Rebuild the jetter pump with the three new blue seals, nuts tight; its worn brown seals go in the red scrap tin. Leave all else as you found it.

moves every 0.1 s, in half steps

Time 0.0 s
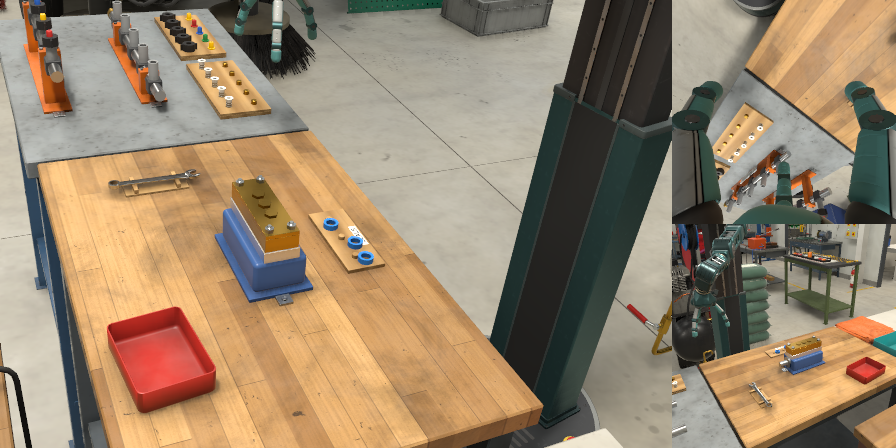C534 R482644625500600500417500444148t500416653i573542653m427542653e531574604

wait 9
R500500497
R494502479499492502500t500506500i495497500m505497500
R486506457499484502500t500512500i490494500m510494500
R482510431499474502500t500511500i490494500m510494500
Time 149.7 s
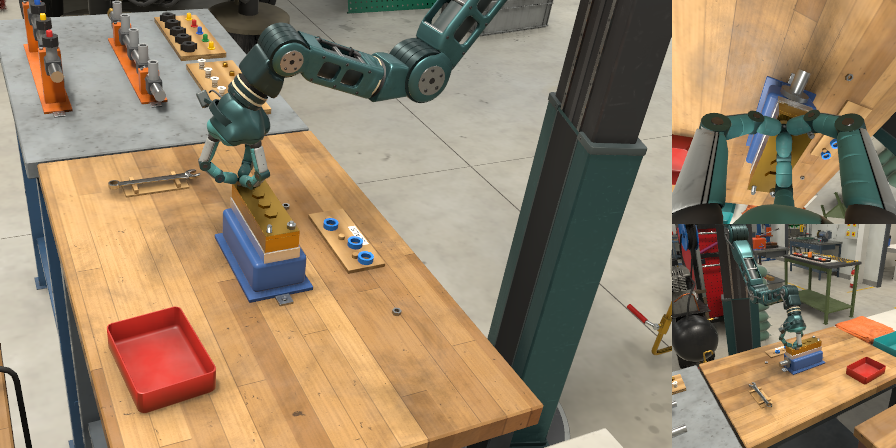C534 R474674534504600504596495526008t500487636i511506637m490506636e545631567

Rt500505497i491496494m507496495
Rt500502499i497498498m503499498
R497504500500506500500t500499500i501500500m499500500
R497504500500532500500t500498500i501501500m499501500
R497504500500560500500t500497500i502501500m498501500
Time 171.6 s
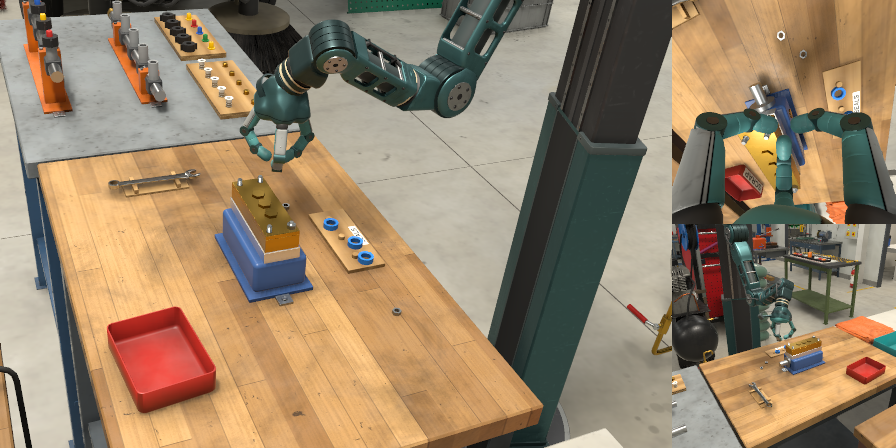C534 R488669543494600500589506455017t500483637i515509637m486508637e558639569

R521476406499544504500
R522482404500546503500
R522488404502546504500
R520496403501544506500
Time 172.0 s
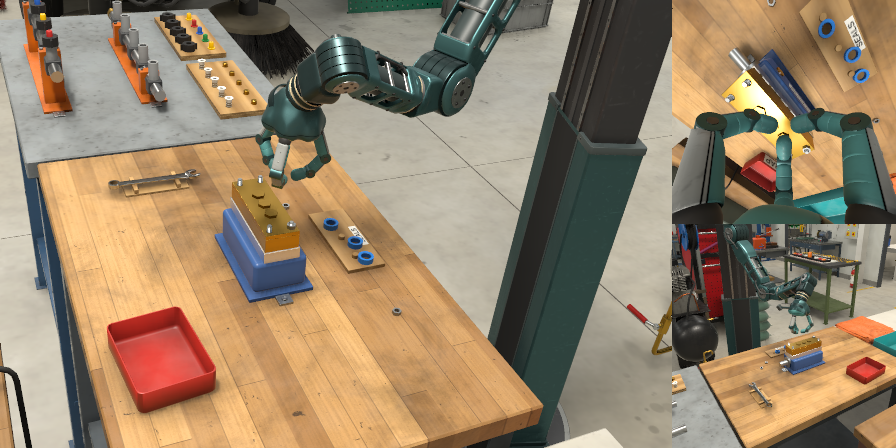C534 R493665522490599503568509428017t500483637i515509637m486508637e553630553

R520504410501538506500
R516510427502530504500
R512518451500522503500
R506526474500516500500
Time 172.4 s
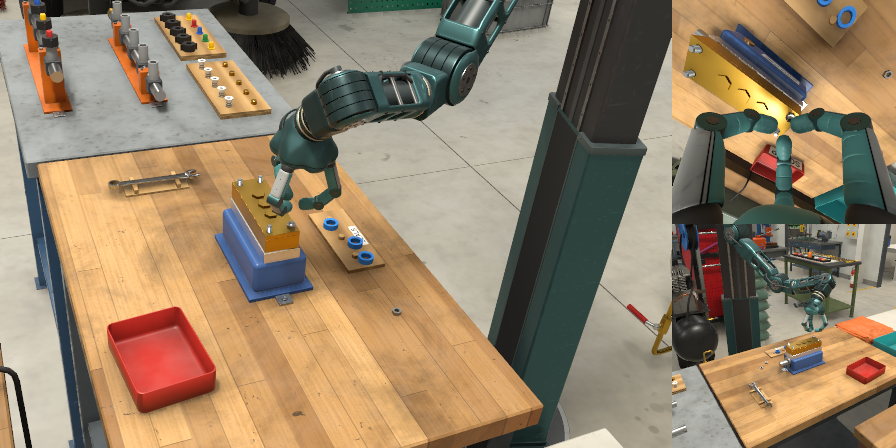C534 R497667506488599507549512414017t500483637i515509637m486508637e551619539

R502524491498512499500
hold
hold
hold
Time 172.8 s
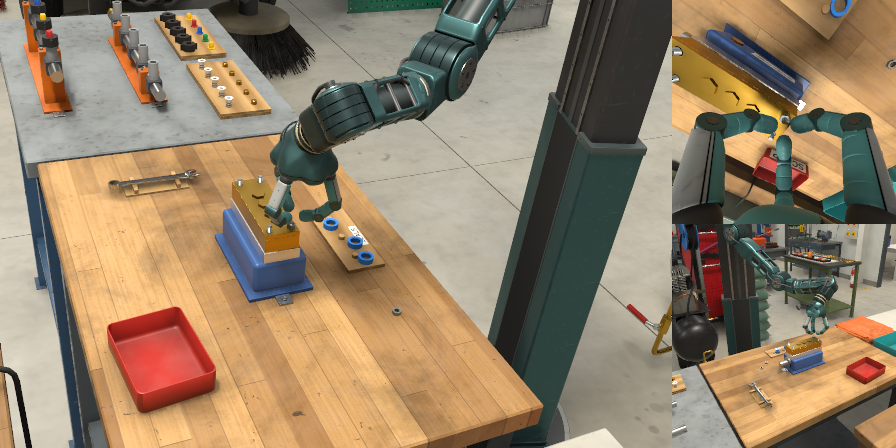C534 R497670505488599507544512411017t500483637i515509637m486508637e550617538

hold
R500506500500506500500
R500510500500514500500
R499516502500526500500
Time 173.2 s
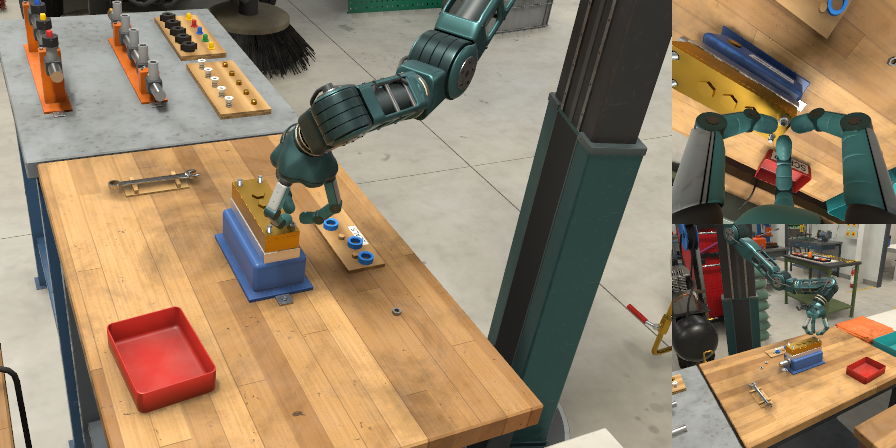C534 R497671504489599508540512409017t500483637i515509637m486508637e549616537

R497520500500532500500
R497518500500528500500
R500512500500520500500
R500504500500510500500
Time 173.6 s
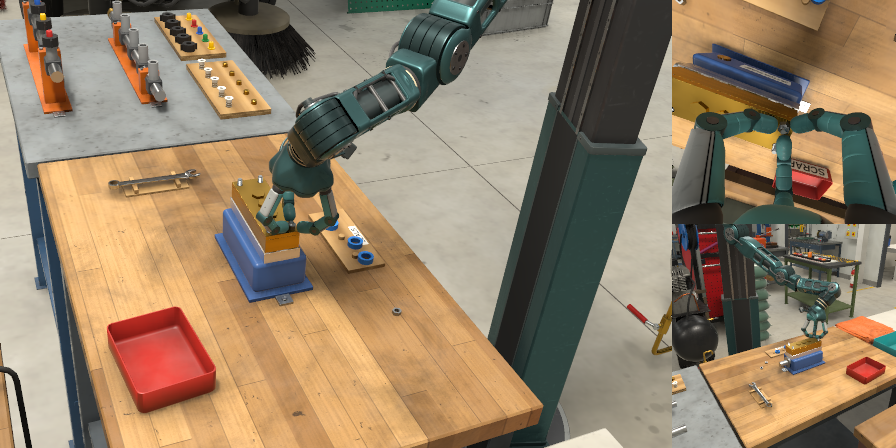C534 R497675505491599510521512403017t500483637i515508636m486508637e545608534

R500500500
hold
hold
R500500500500498500500t500505500i496497500m504497500
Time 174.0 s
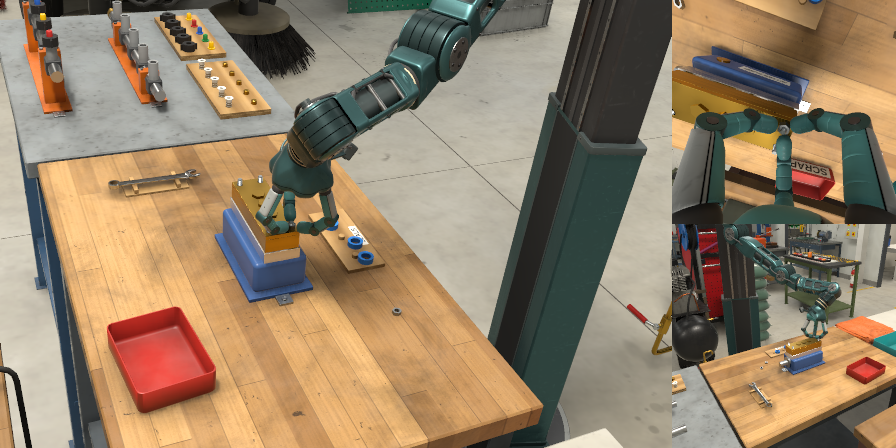C534 R497675505491599510519512403017t500483637i515508637m486508637e545607533

hold
R500500500500498500500t500505500i495497500m505497500
R500500500500494500500t500499500i496497500m505497500
R500502500500476500500t500503497i495497496m505497496
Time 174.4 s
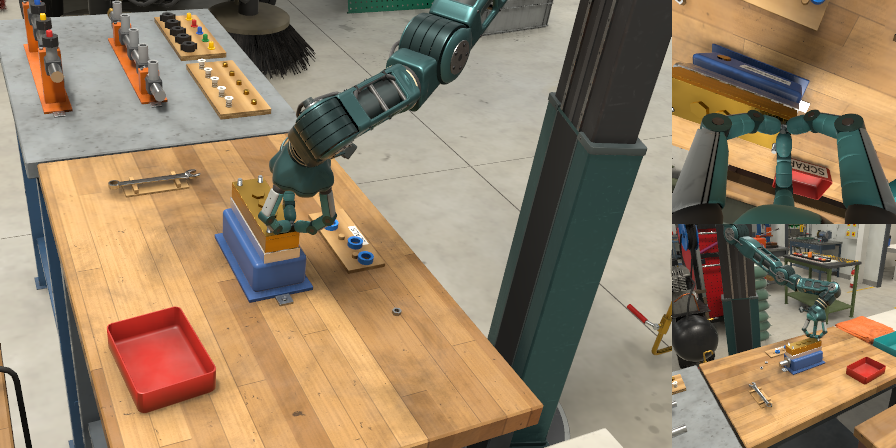C534 R497674505490599509524512404009t500486637i511506638m490506638e545609534

R500502500500456500500
R502502501500430500500m503498496
R500502503500408500500
R500504503500392500500t500504498m504498497
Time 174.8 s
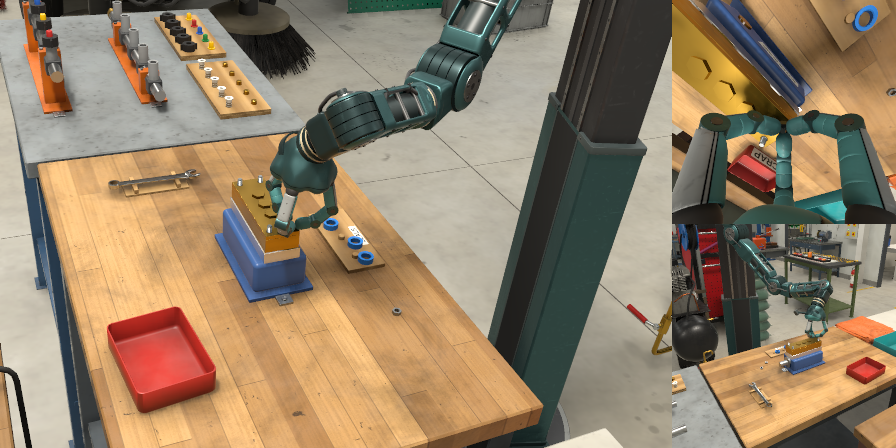C534 R497674504487599502572511432008t500487636i511506636m490506636e554623543

R500504503500384500500i495497496
R499504504500382500500t500505498i494496496m505497497
R497504503500382503500i493496495m506496496
R497504503500382503500
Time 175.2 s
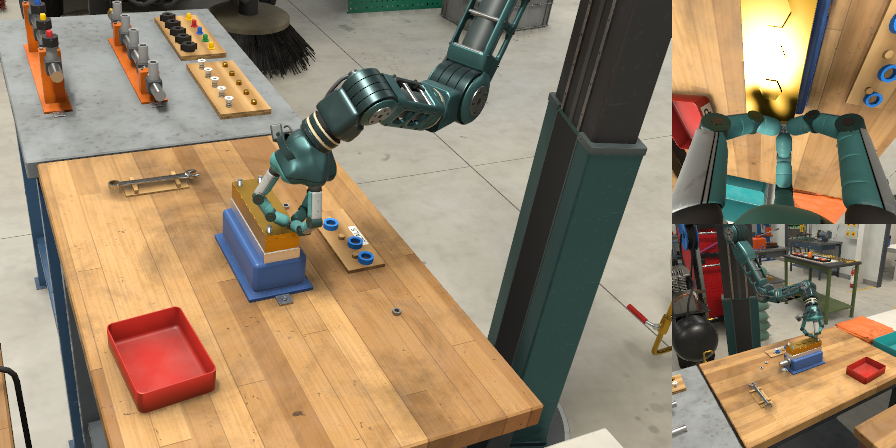C534 R497674505490599492599511513008t500487636i511506636m490506636e561636558

R497504503500384500500t500506497i492495494m507496495
R496502502499414502500t500507496i491494493m508495494
R497502500497462503500
R497502500499490502500i490493492m509494493
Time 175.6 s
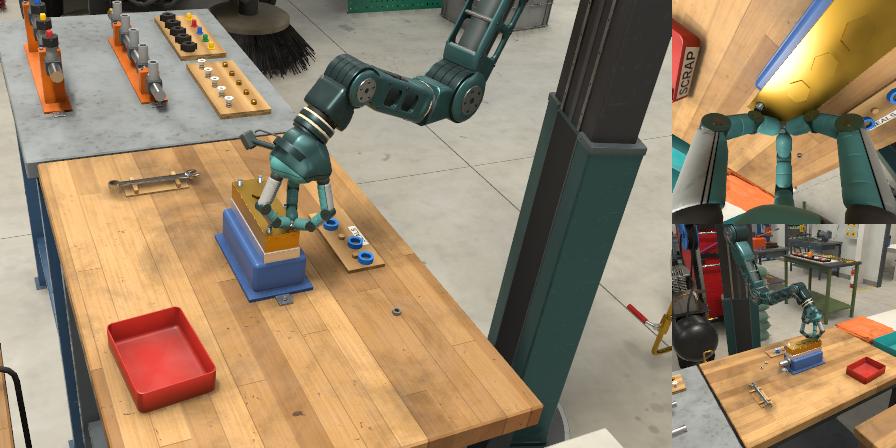C534 R497674505494599487581512558008t500487636i511506636m490506636e561639565

Rt500508495i489493491m510494492
hold
Ri489493491
Rt500504498i494496496m505497497
R497504500501502498500t500499500i500500501m501500500
R497504500501520498500i501501500m499501500
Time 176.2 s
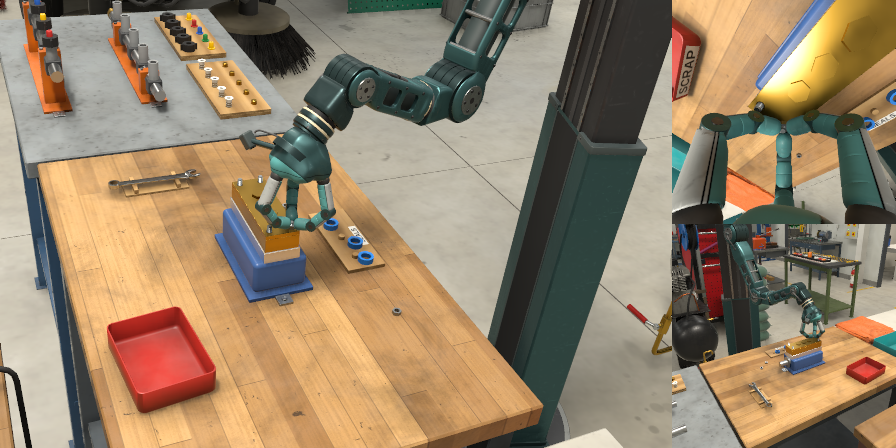C534 R497674505494599487581512558008t500487636i511506636m490506636e561638565

R498504499500546500500t500498500i502501500m498501500
R500504500500574500500t500497500i503502500m498501500
R501502498501600498500m498501500
R500500497500614500500
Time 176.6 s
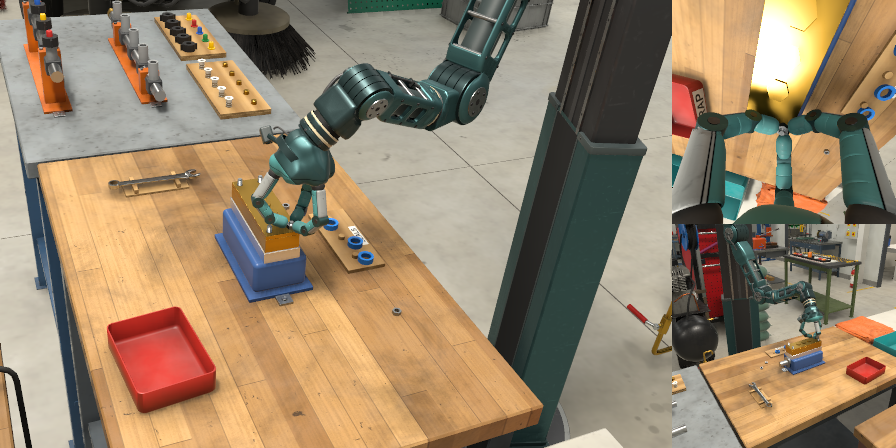C534 R497675505490599492599511510013t500484636i513507636m488507636e562637560

R498500496502620501500
R498500496502620501500
R498498496500618500500
R498498499500604500500
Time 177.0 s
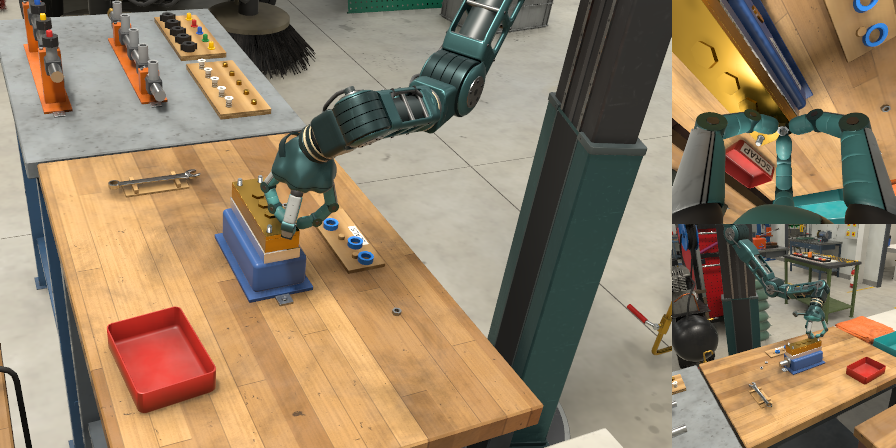C534 R497675505487599503569511429015t500484636i514508636m487508636e555625544

R498498499502580501500
R498500499500566500500m499500500
R500500500501560498500
R499500502501542498500
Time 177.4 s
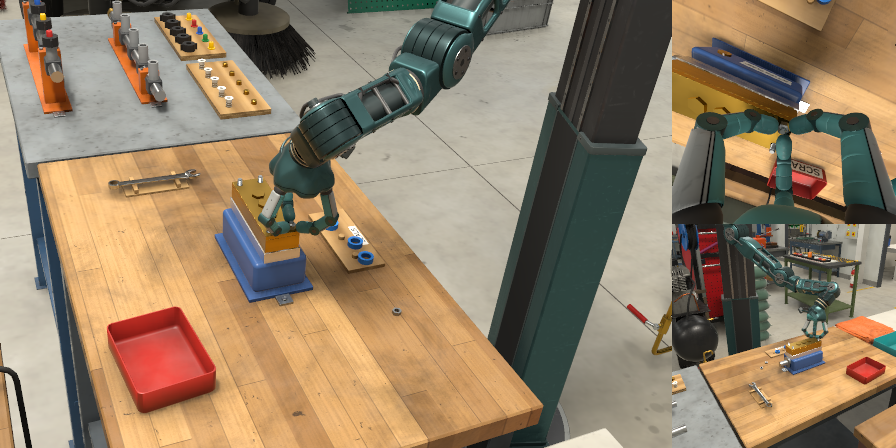C534 R497675505490599510522512403015t500484636i514508636m487508636e545608533

R499500502
hold
R502500501
hold
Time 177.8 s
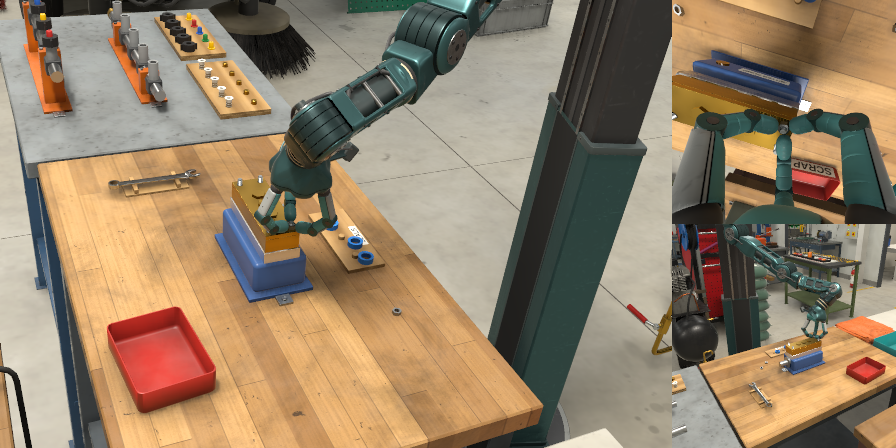C534 R497675505491599511515512402015t500484636i514508636m486508636e543604532

hold
Rt500501501i499499501m501500501
R500500500500494500500t500505501i496498501m504498501
R500500500500470500500i496497500
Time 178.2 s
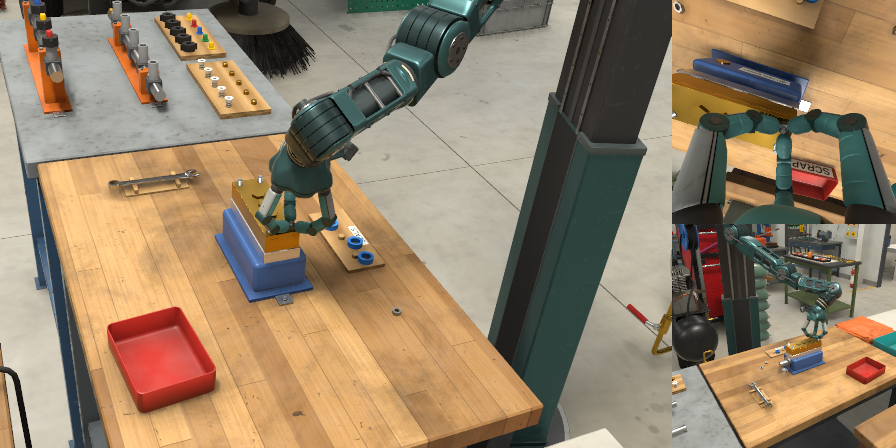C534 R497674505491599510519512403011t500486637i512507637m488507637e544605532

R500502500500444500500t500505500i495497500m505497500
R502502501499422502500t500500499i499500499m502499499
R502504501500404500500t500504497i494497495m505497496
R500504503500392500500
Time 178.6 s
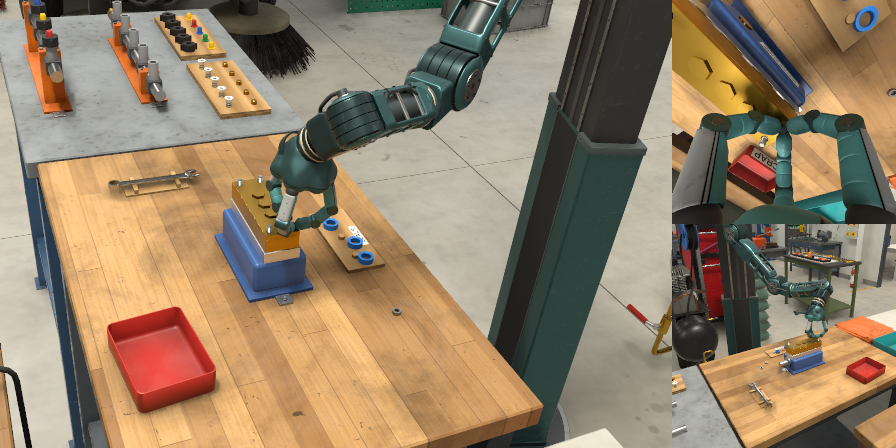C534 R497674504487599503572511432008t500487636i511506637m490506637e554623542

R500504503500386500500t500503498
R500502503500382500500
R500504503500380500500
R497504503499380502500
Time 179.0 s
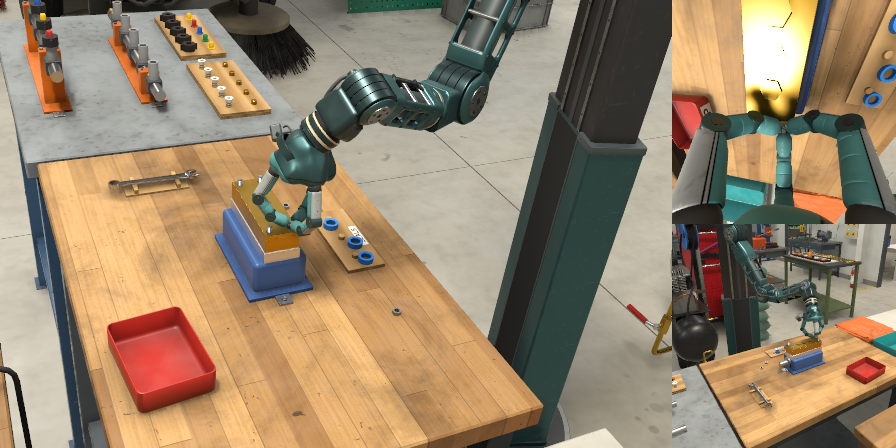C534 R497674505490599492599511513008t500487636i511506637m490506637e561636558

R497504503499384502500
R496502502499416502500
R497502500499462502500
Rt500504499i494496496m506497496
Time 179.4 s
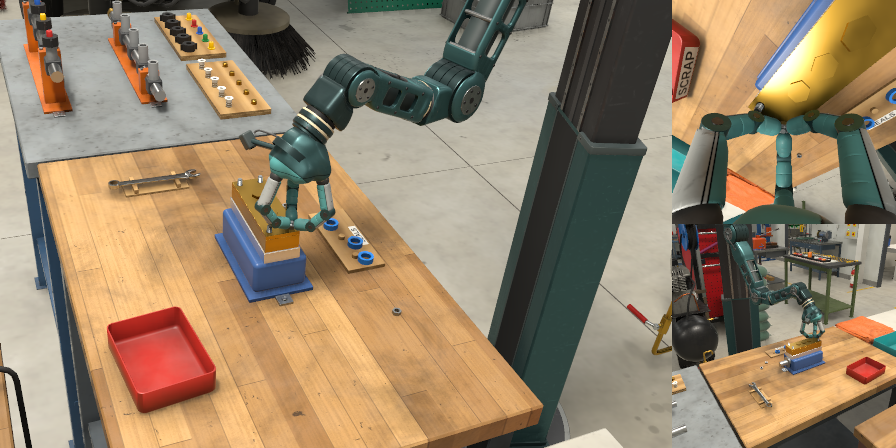C534 R497674505494599488581512558008t500487636i511506637m490506637e561638565

Rt500504498i493496495m506496495
Rm507496495
Rt500502499i496498498m503498498
R497502500500502500500t500499500i500500499m500500501
R499504502500520500500i501501500m499501500
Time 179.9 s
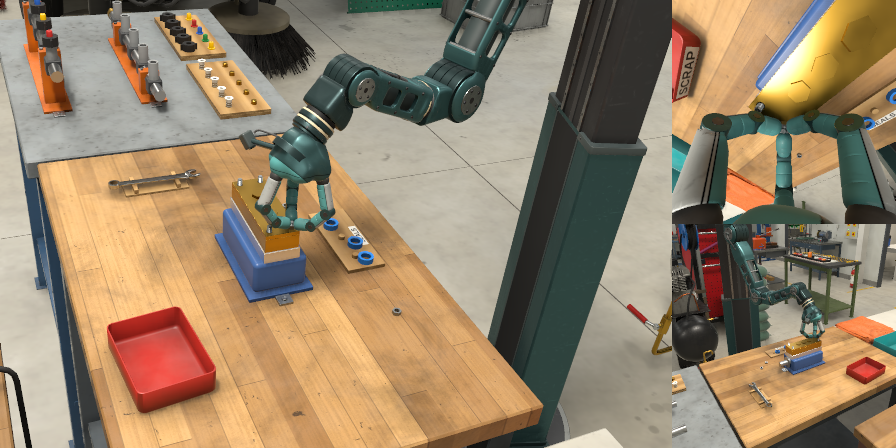C534 R497674505494599488581512557008t500488636i511506637m490506637e561638565

R500504500500548500500t500498500i502501500m498501500
R501504498501578498500t500497500i503502500m498501500
R500502497503602497500t500497500m498501500
R500502497501614498500
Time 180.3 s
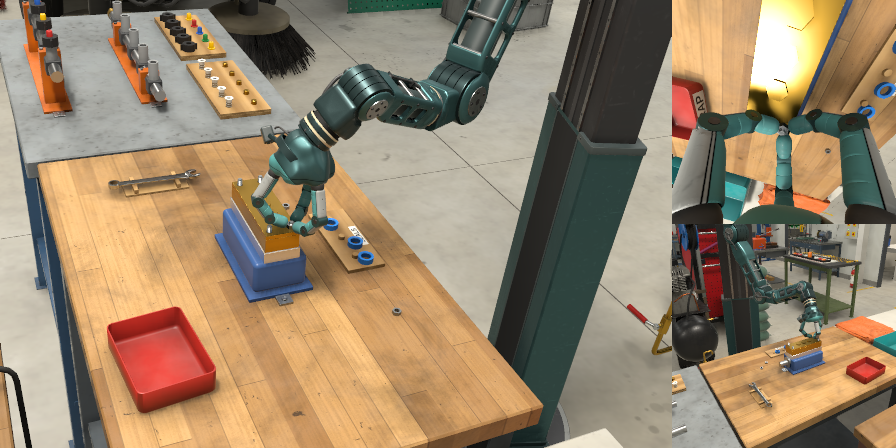C534 R497675505490599493599510507014t500484636i513508636m487507637e561636559

R500500497500618500500m499501500
R500498497500618500500t500501500
R498498496501618498500
R497498497501606498500
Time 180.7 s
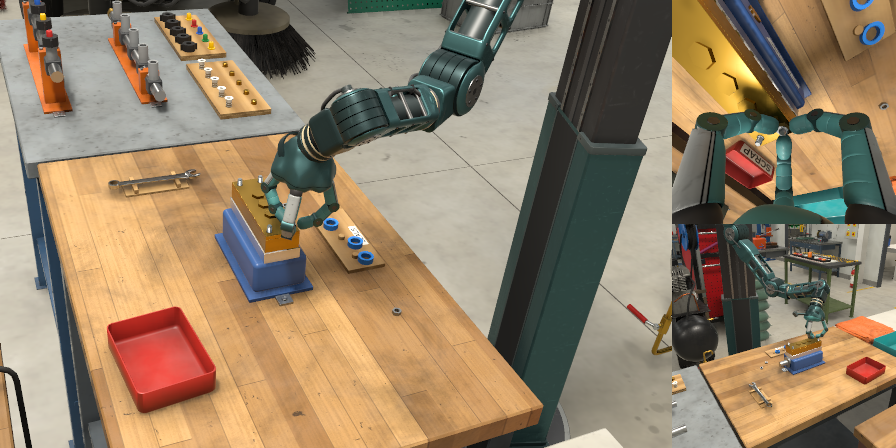C534 R497675505489599503568510428015t500484636i514508636m486508637e554624543

R497498500500586500500
R498498499498572499500
R497498497498560499500t500499500
R497500497500536500500i497498499
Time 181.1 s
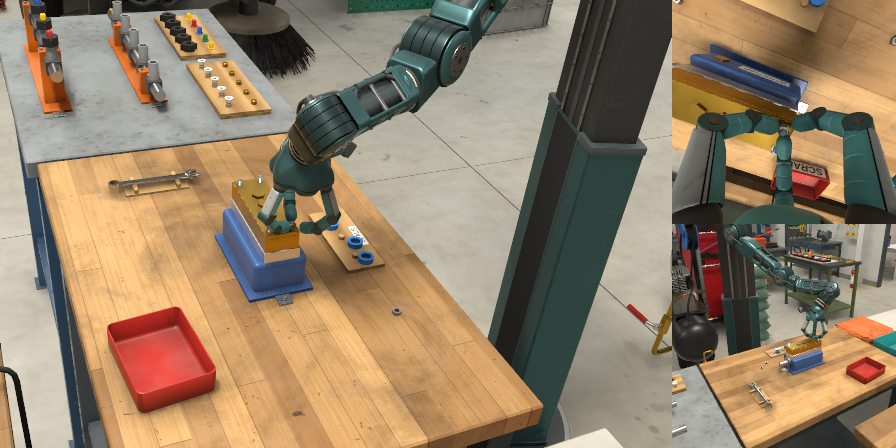C534 R497675505492599509519510402018t500484636i517510638m486508637e545608534

Ri496498498
Ri495497498
Ri495497497
R494500501t500503501i497498498m504498500
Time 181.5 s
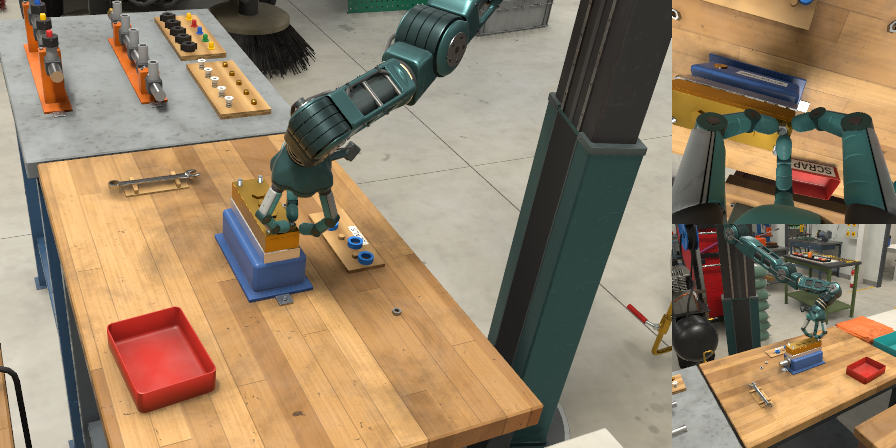C534 R497675505492599510513511401018t500484636i516509638m486508637e543605533

R494500501498498499500t500504501i498499498m505497500
R493500499498488499500t500504500
R493502499497464500500t500505500i498499498m500500499
R497504500497438500500t500505496i488493492m508495493
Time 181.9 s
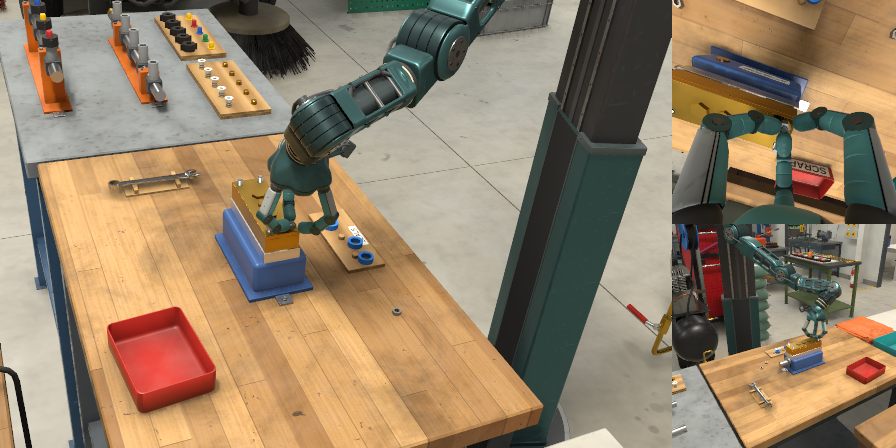C534 R496674505492599509524510404012t500488636i516509637m490506637e545609535

R503504500498414499500t500506495i489494492m509495492
R503504500498398499500t500503497i493496496m507496495
R503504500500386500500
R502504501500380500500t500504497i493496495m508495494
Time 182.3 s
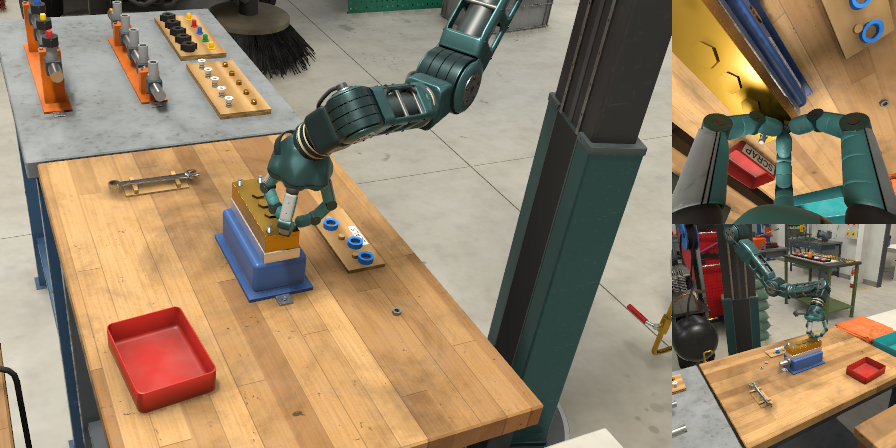C534 R496674504489599500582509443009t500489635i514508636m490506636e556627547

R502504504500378500500i492495495
R501504506499378502500
R501504506499382502500t500506496i491495494m510494493
R498502506499390502500
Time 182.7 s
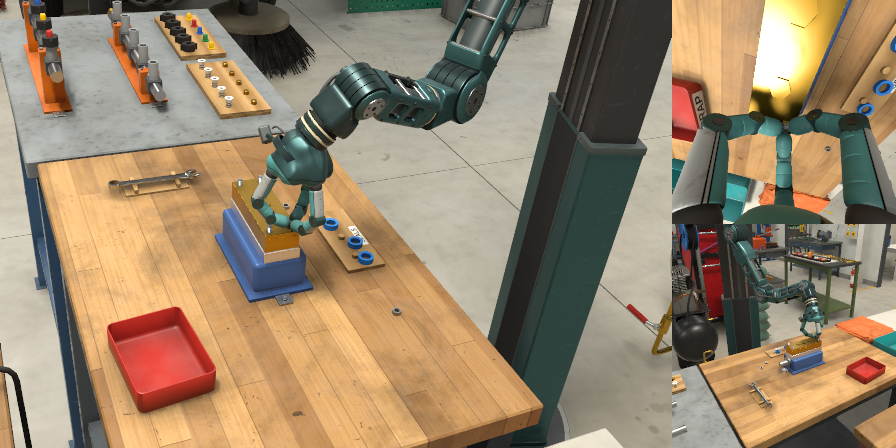C534 R497674504494599492596508528008t500488635i513507635m490506636e560636560

R496502505497428503500i491495494m511493492
R495502503497472503500t500507495i491494493m511493491
Rt500508495i490494493m512492491
Rt500508494i490494492m512492490
